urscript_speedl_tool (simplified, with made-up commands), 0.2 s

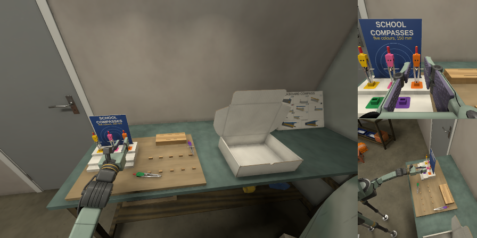R -283 405 450, -11 2 99, 99 1 11, 30. Base. Camera 567, 0 51 86, 100 0 0

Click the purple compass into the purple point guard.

speedl(in_tool([-0.006, 0.084, -0.054, 0.00, -0.62, -0.02]), a=5)
rq_move(192)
set_base([0.000, 0.000, 0.00])
